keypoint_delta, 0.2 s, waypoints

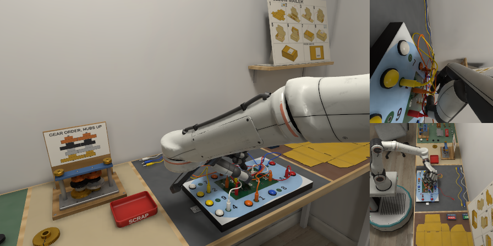R 188 363 606, 82 57 5, 2 -12 99, 4, tips 24 48 155, 26 85 156, 9 61 105, -14 57 94, -30 56 83. Base. Camera 419, -1 31 95, 100 3 0

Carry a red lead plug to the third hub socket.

R500500500500500505500501496t500505500i500495500m500500500r500500500l500499501 B500500500
